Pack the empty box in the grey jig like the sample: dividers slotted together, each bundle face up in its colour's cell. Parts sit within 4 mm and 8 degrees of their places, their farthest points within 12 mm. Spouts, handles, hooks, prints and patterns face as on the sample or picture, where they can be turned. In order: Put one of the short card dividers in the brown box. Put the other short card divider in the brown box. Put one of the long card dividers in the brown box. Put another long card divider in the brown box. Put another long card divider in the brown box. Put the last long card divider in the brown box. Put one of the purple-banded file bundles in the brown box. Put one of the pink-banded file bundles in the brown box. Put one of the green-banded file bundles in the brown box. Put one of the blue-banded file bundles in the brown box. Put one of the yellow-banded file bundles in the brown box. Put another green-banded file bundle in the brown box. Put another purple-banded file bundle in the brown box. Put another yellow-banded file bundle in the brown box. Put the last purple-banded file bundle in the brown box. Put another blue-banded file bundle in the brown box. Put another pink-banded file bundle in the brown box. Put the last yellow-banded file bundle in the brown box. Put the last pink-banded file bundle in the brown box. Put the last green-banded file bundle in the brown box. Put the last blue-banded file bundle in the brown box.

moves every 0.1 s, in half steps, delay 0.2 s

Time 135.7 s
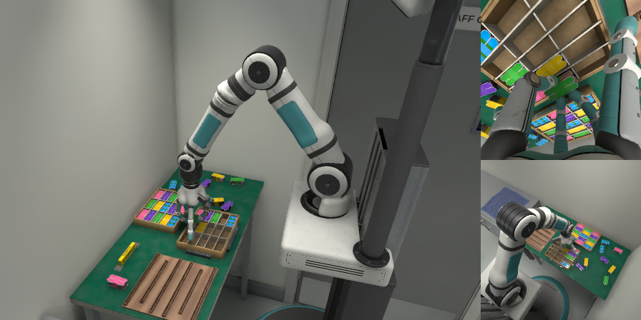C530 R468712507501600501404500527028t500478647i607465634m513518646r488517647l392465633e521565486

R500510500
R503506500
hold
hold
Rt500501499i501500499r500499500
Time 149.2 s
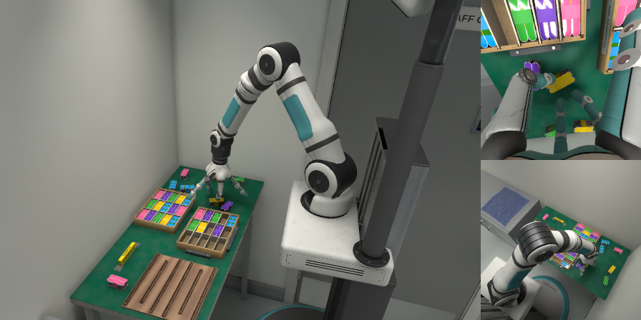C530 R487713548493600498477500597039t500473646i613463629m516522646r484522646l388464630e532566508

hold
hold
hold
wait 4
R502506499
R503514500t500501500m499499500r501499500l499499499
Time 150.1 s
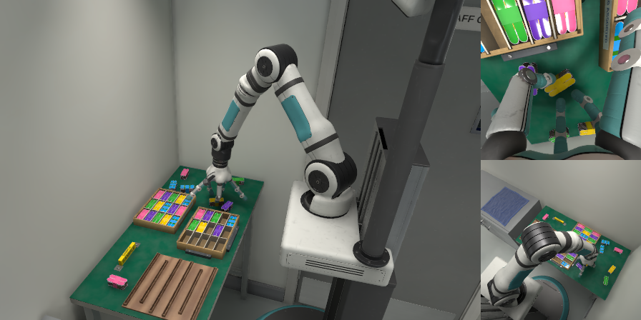C530 R487716549492600499486500599039t500473646i613463629m516522646r484522646l388464630e531568509

R503516500i499501501l499500499
R503512500i497501503l501500500
R502508499i501500500l499500499
R502502499t500501500i499500501l501500500
Ri501500499l498499499
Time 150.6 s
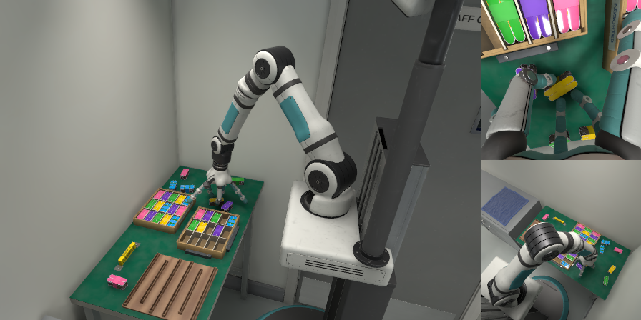C530 R488720549492600499486500599037t500474646i612464630m516521646r485521646l389464631e530570511

Ri500500499m499499500r501499500l500500501
Rl498500499
Rt500504500i502499498m498497500r502497500
Rm497497500r503497500
Rt500504500m497497500r503496500
Rt500504500m497496500r503496500
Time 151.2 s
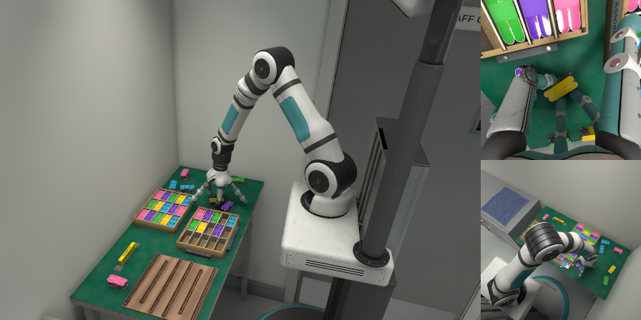C530 R488720549492600499486500599033t500475646i609465633m515520646r486520646l387464629e529570511

Rt500499500m497496500r500499500
Rt500501499i501500499m499499499r501498499
R502496499t500502499i499500500l501500501
R502484499i499500501m501500499r501499499l502500502
R502468499
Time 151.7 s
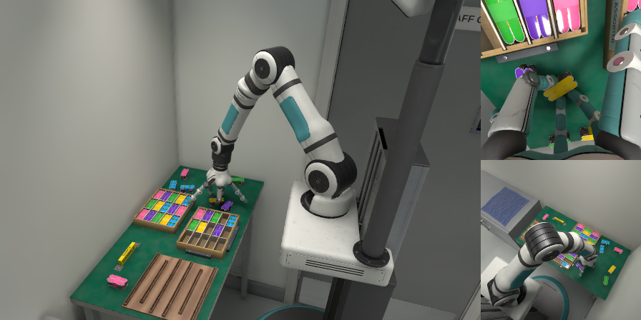C530 R488720549492600499486500599027t500477647i611464631m512517647r487517647l387464629e530570511

R503454497i501500499
R503448495500498500500l501501501
R504454486500486500500
R506464479500474500500i499501501r500499500l501500501
R508476472500468500500
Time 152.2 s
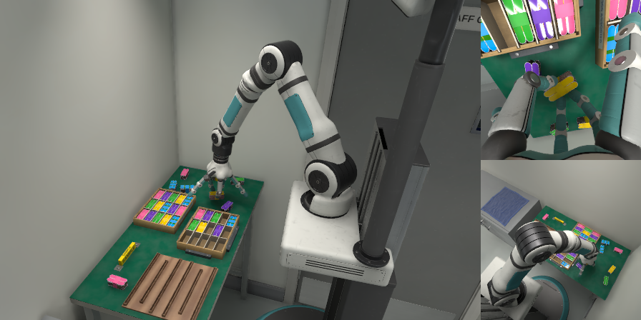C530 R488710548492600499484499599028t500478647i610464632m513518646r488518647l390464632e534565507

R508484467500466500500
R510490462500464500500
R512496461500464500500i499500501r500498499
R510498460497466500500
R509498461497466500500
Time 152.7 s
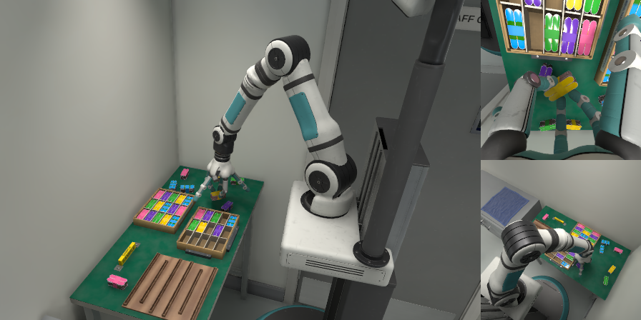C530 R490705539493600497454499589028t500478647i609465633m513518646r488518647l390464632e537560501

R512498461500464500500i501499499
R512498461500464500500
R510500460500466500500
R509500461500466500500
R510500462500464500500
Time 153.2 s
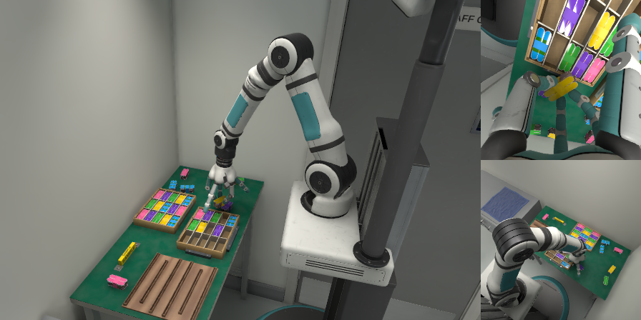C530 R493705528494600494428500569028t500478647i609464633m513518646r488517647l390464632e539558496

R510502462500464500500
R510508465500466500500
R510514468500466500500
R506520479498472501500
R504520489498478501500
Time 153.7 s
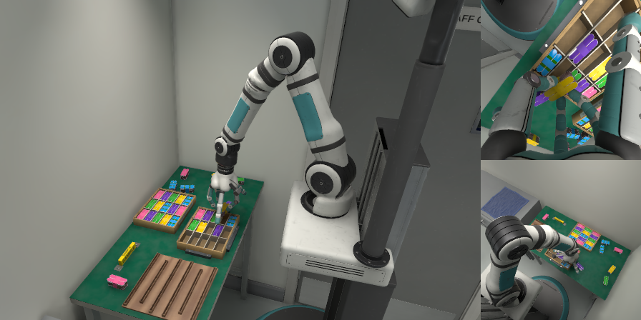C530 R495707518497600493409500541028t500478647i609464633m513518646r488517647l390464632e539556492

R503512497500488500500
hold
R501498502500500500500
hold
hold
hold
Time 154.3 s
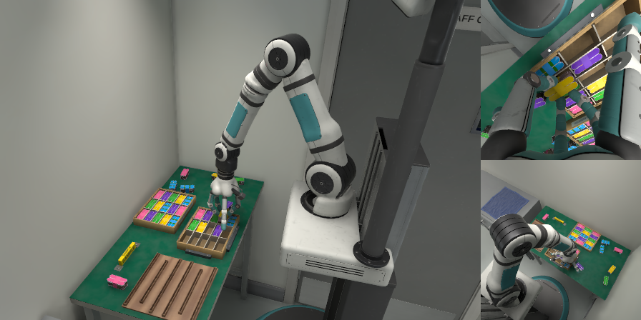C530 R495710516497600493404500529028t500478647i609464633m513518646r488517647l390464632e536558493

R502504499
R502508499502498499500
R503508500
R501510502
R501512502
R500514500
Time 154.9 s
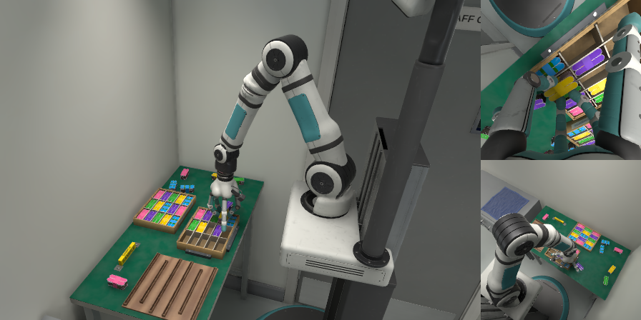C530 R495712516498600493404500528028t500478647i609464633m513518646r488517647l390464632e535559494

R502514499
R502512499
hold
R503502500
hold
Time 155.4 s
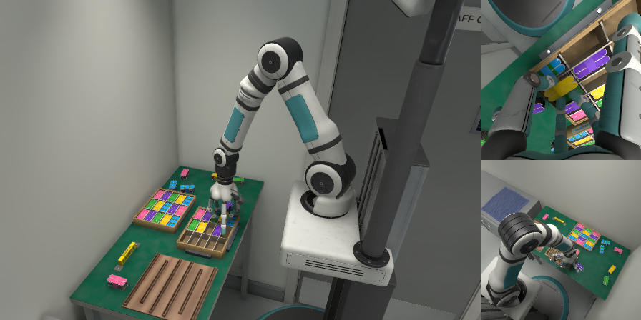C530 R495715516498600493404500528027t500478647i609464633m513518646r488517646l390464632e532561496

hold
Rr499500501
Rt500501500r500500501
Rt500499500m500501500r500501500
Rr499501500
Rt500499500m501501500
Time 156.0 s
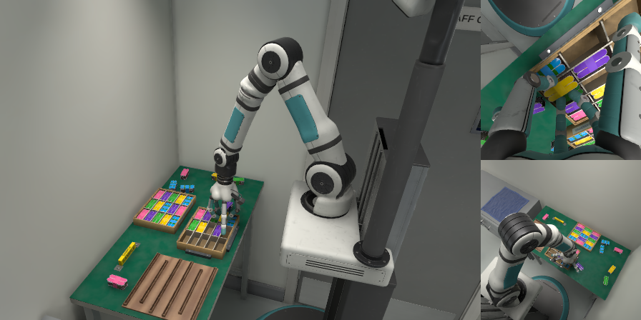C530 R495716516498600494404500528027t500478647i609464633m513518646r488516646l390464632e532561496

Rm501502500r498502500
Rt500498500m502502500r498503501
Rm501501500r498503501
R502498499r498503501
R501488502500502500500r497503501
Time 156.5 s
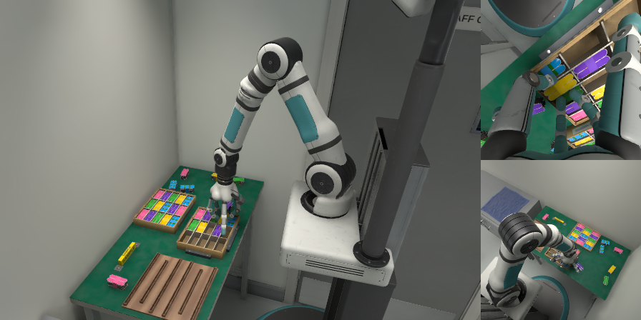C530 R495716516498600493404500528030t500476647i609464633m514519646r488517645l390464632e532561496

R502478506m501501500r497504501
R503472513500506500500t500498499i501500499m502502500l499500499
R505474522500508500500i502499498l498500498
R507480536498510501500i503499497r499501501
R508488549498514501500l496499496
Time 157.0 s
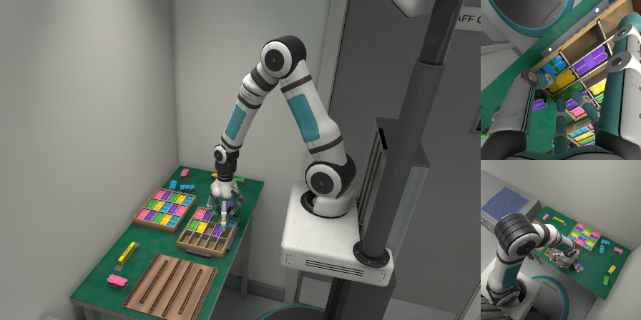C530 R495713517498600493404500529035t500474647i609464632m515520646r485521646l390464632e534559494

R510494557500516500500i504499496m500501500l496499496
R511498562500514500500
R510504555500514500500
R508510546500512500500
R506518534500510500500
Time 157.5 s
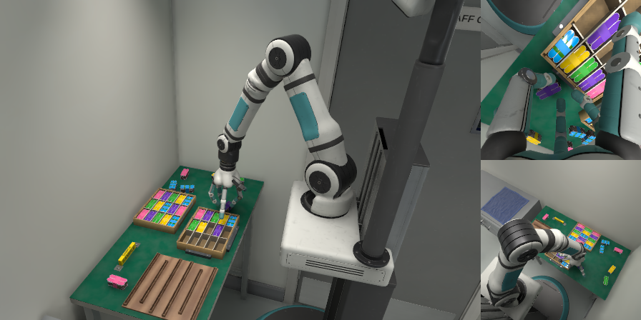C530 R497709531497600493409500541039t500472646i610464632m516522646r484523647l391465633e538560500

R505526522500510500500
R502526511501508502500
R504522505501506502500
R503512500
hold
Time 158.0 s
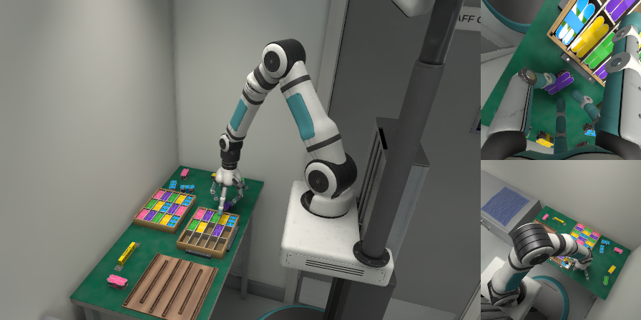C530 R498715539496600493413500550039t500472646i610464632m516522646r484523647l391465633e535564507

R502498499
hold
hold
R501506502
R503512503502500499500t500501500i503499497m500499500r501498500
R501514502i502499498
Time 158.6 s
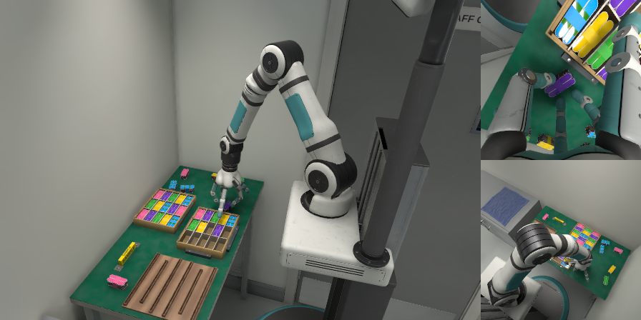C530 R498717540495600493414499551039t500472646i610464632m516522646r484523647l391465633e535565508

R502512499500500500500i501500499l498499498
R503508500t500499500i503499497l496498496
Rt500501500i502500498m499499500r501499499l497499497
Rt500501500i504499497r501500500l496499496
Ri503499497r501499500l498499498
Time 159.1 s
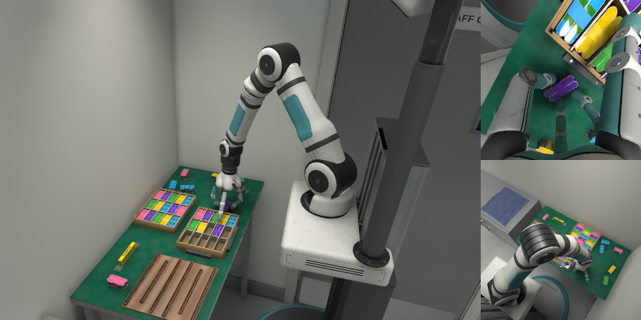C530 R498720540496600493414500551037t500473646i609464632m516522646r485521647l390464632e533567510

Ri501499499r501498500l498499498
R502498499t500502500i502499498m499498500r501498500l497499497
Rt500504500m497496500r503496500
Rt500504500r503496500
Rt500504500m497496500r503496500
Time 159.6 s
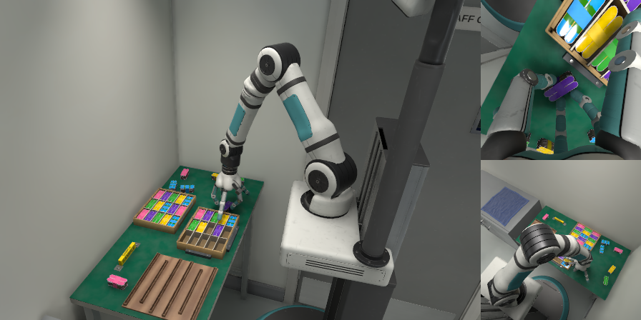C530 R498720540496600494414500551033t500475646i612463629m515520646r486519647l390464632e533567510

Rt500499500m497496500r500499500
Rt500501500m500499500r501499499
R502496499t500502499i499500500m500499499r502498499l498499498
R502482499i499501501m500500499l499500499
R502464499i499501501r501498499
R500452497l499500499
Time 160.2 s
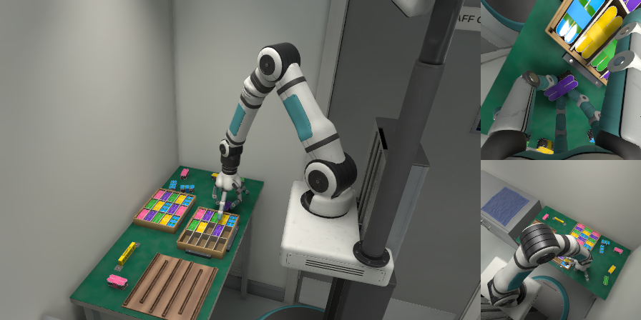C530 R498720540496600493414500551027t500477647i612463630m512517647r488517647l390464632e533567509

R499448493
R493454485500498500500i501499499r500498499l498499498
R488464476500496500500
R484476466500494500500
R478486456500494500500
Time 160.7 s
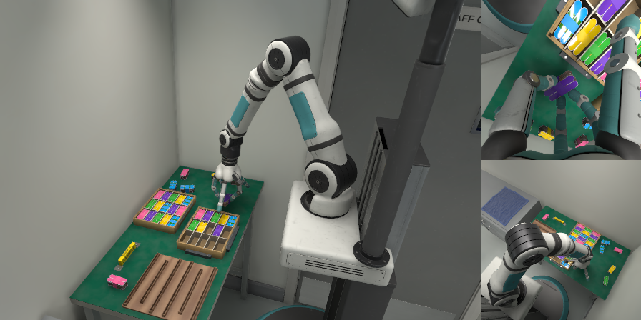C530 R497708538496600494414500551027t500477647i608465634m513517647r488516647l392465634e538560502

R467494436500492500500
R456498421500488500500
R452500410498488501500
R451500405498488501500
R449498404498488501500
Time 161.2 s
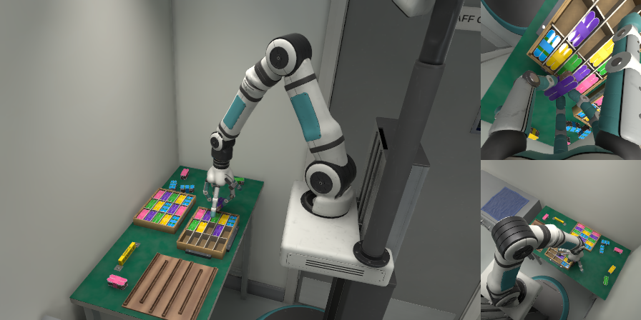C530 R489705524497600494410500544027t500477647i609464632m512517647r488516647l392465634e537558494

R449498407498488501500
R455498417498488501500
R462502428498490501500
R472508445497492500500
R479514463497494500500
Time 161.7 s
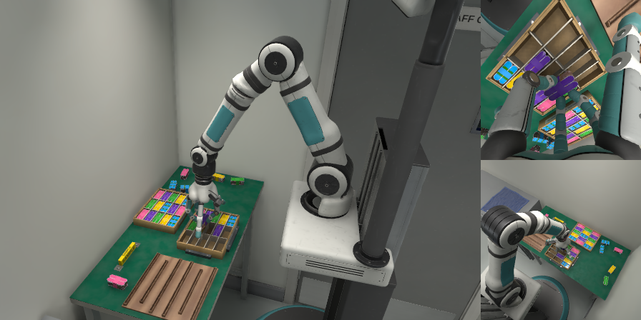C530 R476705499497600494406500534027t500477647i609464632m512517647r488516647l392465634e530558483

R487518479498496501500
R497520490
R500512497500498500500
R503504500500498500500
hold
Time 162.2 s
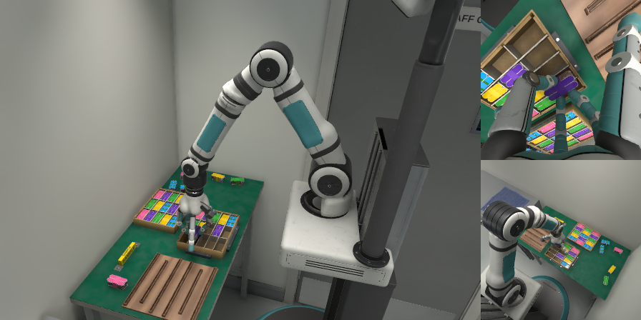C530 R471709489498600493404500529027t500477647i609464632m512517647r488516647l392465634e524561480

hold
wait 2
R503498503
R501498504m500498500
hold
hold
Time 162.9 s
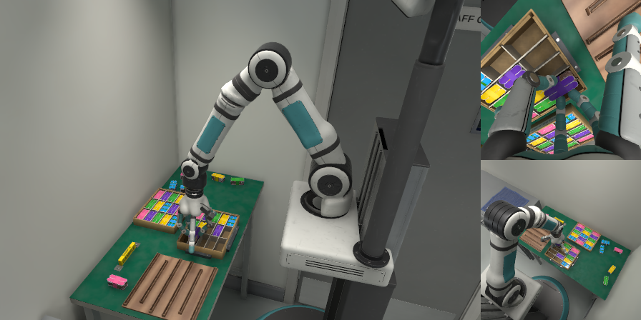C530 R471710489498600493404500528027t500477647i609464632m512517647r488516647l392465634e524561480

hold
R501502502
R501506502497500500500
R501508502
R501510502500500500500
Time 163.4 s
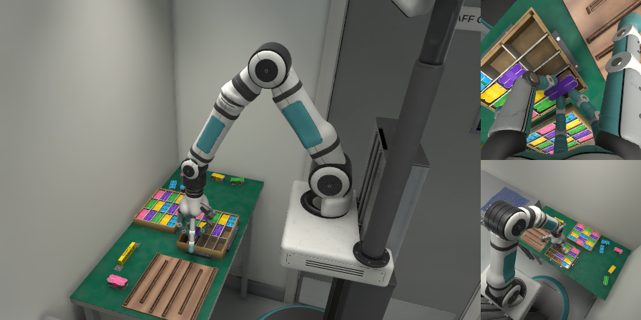C530 R471710489498600493404500528027t500477647i609464632m513517647r488516647l392465634e524561480

R501512502
R501514502
R501514502
R503510500
R503506500
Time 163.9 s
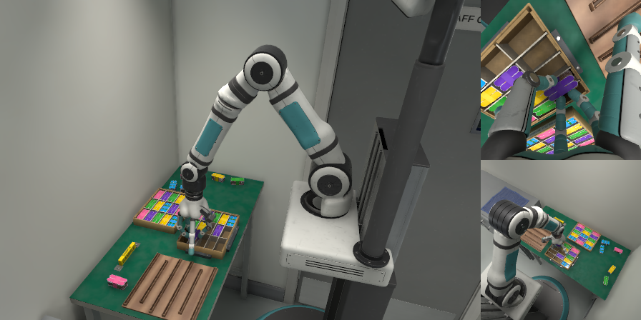C530 R470714489498600492404501528027t500477647i609464632m513517647r488516647l392465634e521564481

hold
hold
Rr500500501l498499499
Rt500501500m500500499r500500501l499500499
Rt500499500m500501500r500501500l501500500
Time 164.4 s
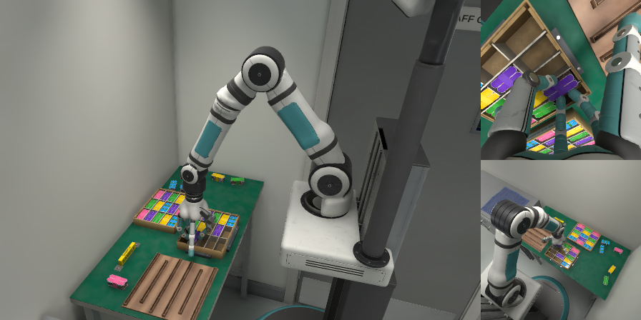C530 R470715489498600492404500528026t500477647i609464632m513516647r489515646l392465634e520564481

Rm501501500r499501500l501500501
Rt500499499l503501502
Rm501502500r498502500
Rt500498500m502502500r498503501l501500501
Rr497504501l500500501
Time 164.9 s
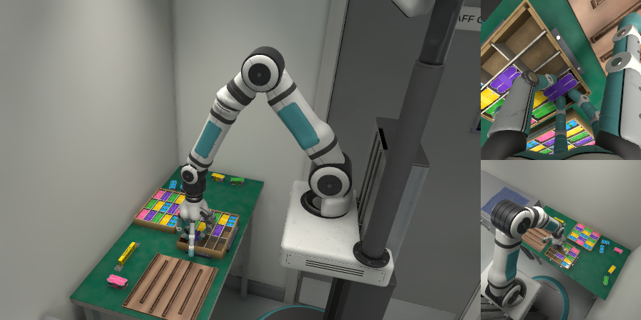C530 R470716489498600492404500528028t500475647i609464632m513517647r489515645l393465634e520564481

R503498500t500499500
R503486503500502500500t500501500r497504502l498500499
R501474507500504500500t500499500m501502500r496505502
R500470518500510500500i501500499m502504500l496499497
R496472532500516500500i502499498l496498496
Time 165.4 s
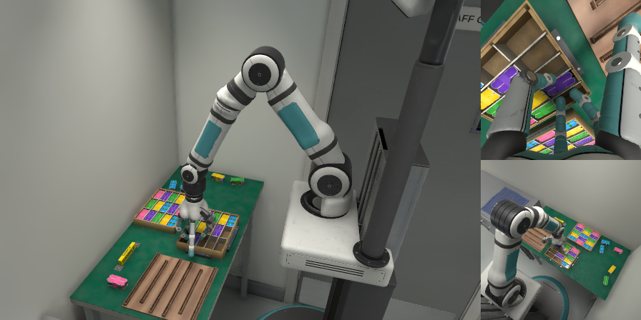C530 R470715489498600492404501529033t500473647i609464632m515519647r486519646l394465635e520564481

R493482551498522501500i503499497m501502500l495498496
R491490566498526501500r500501500
R490496580500530500500i504499497l498499498
R487498590502534499500
R486498594500536500500l498500498
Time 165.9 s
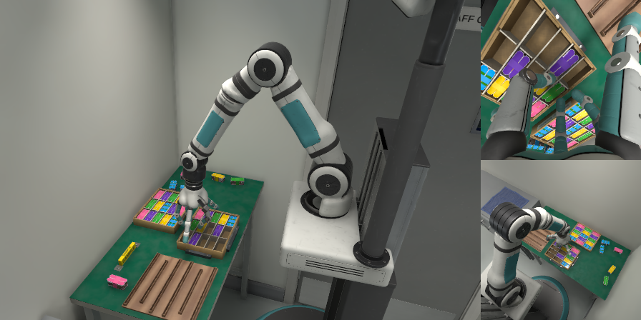C530 R469709498497600492409500542039t500472647i610464632m517522647r484522647l389464631e524562485

R486498594501536502500l498500498
R487500593501536502500
R487498593502536499500l497499497
R486498594502536499500
R486498594501536502500
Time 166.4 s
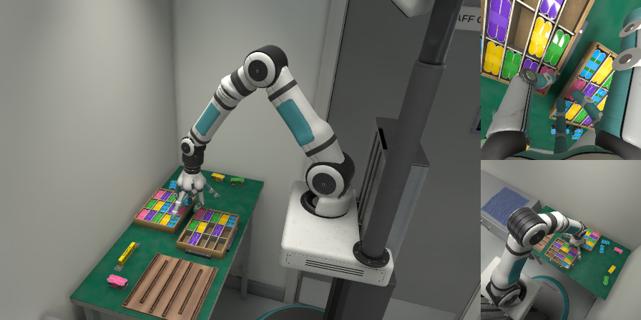C530 R464709525494600493430501571040t500472647i613463629m517522647r484522647l390464632e522567497

R486498594501536502500
R486498591501536502500
R486500588503536500500
R487500583502534499500
R489502570500528500500
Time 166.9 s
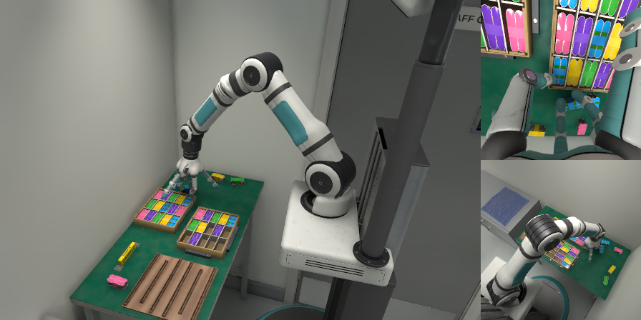C530 R459709551493600496458501591040t500472647i613463629m517522647r484522647l389464631e521575508

R493508556501522502500
R494516539501518502500
R497524527503516500500
R499526514503514500500
R501522504501510502500
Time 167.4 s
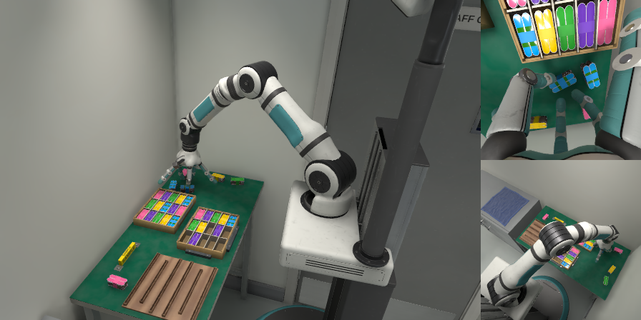C530 R456711568492600498481501598040t500472647i613463629m517522647r484522647l389464631e519584516

R502512499
R502504499500502500500
hold
hold
hold
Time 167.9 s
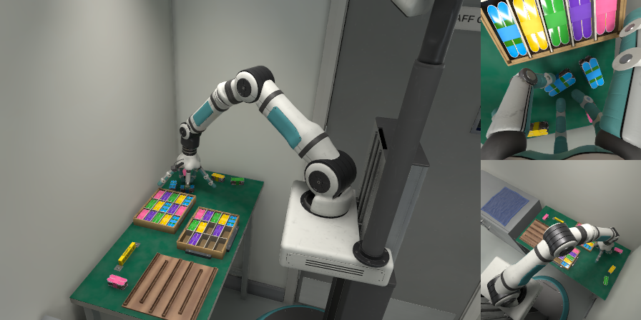C530 R455716571492600499490500599040t500472647i613463629m517522647r484522647l389464631e517587518

hold
R502496496
hold
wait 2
R503508500
R503514500500502500500t500502500m499499500r501498500l498499498
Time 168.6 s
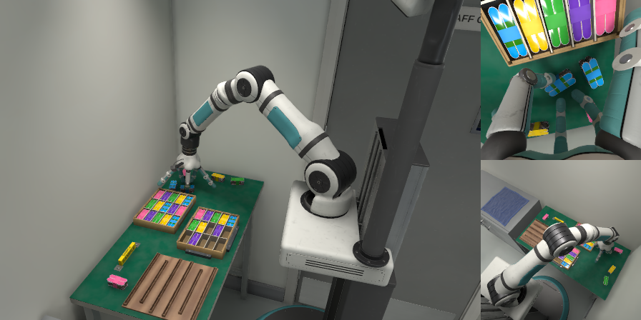C530 R455716570492600499490500599040t500472647i613463629m517522647r484522647l389464631e517587518

R501516502t500502499i499501501m499499499r501498499l499500499
R500512500t500502499i497501503l501500500
R502508499i501500500m499500500l499500499
Rt500501500i499500501m499500500l499499499
Ri498501502l498499498
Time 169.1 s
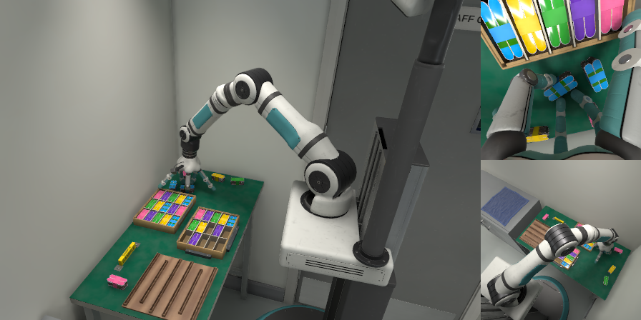C530 R455720570492600499491500600036t500475646i612464630m516521646r485521646l391465633e516589519

Rt500500501i501500499r500500501l497499497
Rt500503501m498497501r502498501
Rt500504500
Rt500505500m498496500r503496500
Rt500505500m497495500r503496500l499500499
